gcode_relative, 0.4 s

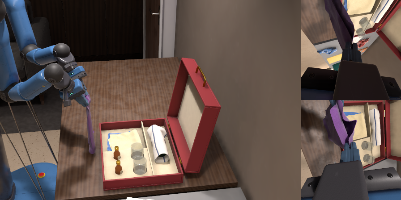R 411 -335 294, 46 30 -83, 87 -1 48, 2. L 412 -228 270, 41 -52 -75, 88 -1 48, 3. Base. Camera 457 -1736 1172, 14 84 -53, 99 -16 1

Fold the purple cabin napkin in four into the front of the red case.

T1 G91 G1 X0.0 Y0.0 Z0.0 A0.0 B0.0 C0.0 S0.0
T2 G91 G1 X0.0 Y0.0 Z0.0 A0.0 B0.0 C0.0 S0.0
M100 (base) 20.8 0.0 -0.1
